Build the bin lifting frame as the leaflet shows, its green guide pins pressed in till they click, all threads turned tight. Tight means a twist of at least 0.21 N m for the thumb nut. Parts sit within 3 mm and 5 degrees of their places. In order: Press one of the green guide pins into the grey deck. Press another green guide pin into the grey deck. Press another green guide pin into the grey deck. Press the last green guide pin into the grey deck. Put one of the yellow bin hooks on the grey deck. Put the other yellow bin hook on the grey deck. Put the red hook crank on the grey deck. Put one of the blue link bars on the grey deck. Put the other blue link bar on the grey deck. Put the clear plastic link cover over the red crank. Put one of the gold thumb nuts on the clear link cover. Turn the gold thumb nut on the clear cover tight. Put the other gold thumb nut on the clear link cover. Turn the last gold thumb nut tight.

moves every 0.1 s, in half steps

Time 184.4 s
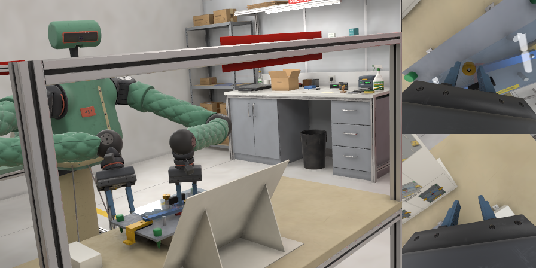C511 R436611554521584450408500462043e299557572 L479630619500600500400500491040e511585742

L498498502500398500500
L498496502500398500500e475542488
L498496502500432498500
hold
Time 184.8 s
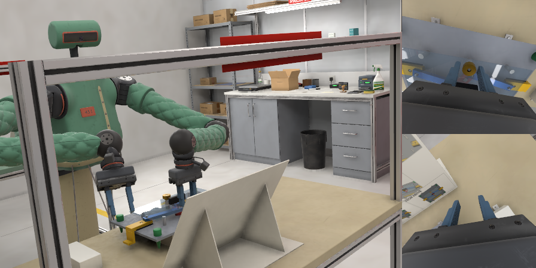C511 R436611554521584450408500462043e299557572 L479630619500600500425500434040e508592741

L500496504498496500500
L500496504498500500500
L500498504500500500500
L498496502500500500460
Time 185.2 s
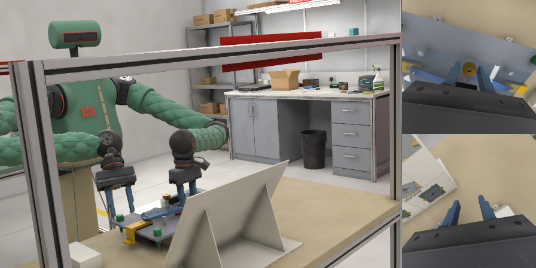C511 R436611554521584450407500462043e299557572 L479630619500600500429500430040e508592742

hold
hold
hold
L500496502500504500500
